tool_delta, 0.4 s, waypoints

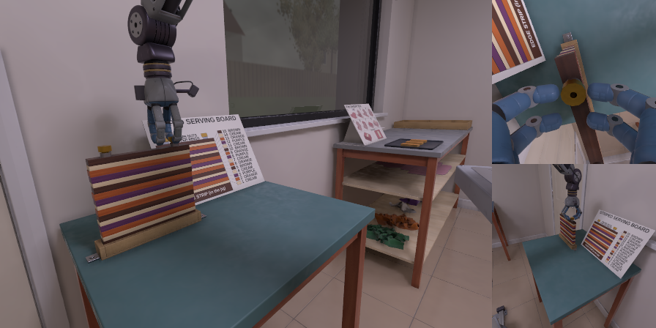R -195 77 574, 1 100 -1, 49 -1 -87, 28, tips 18 -22 130, 18 22 130, -18 22 130, -18 -22 131. Base. Camera 1132, -1 23 97, 100 4 0

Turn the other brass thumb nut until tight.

R500500500500500501477t500505500i500493499m500492499r500508499 B500500500
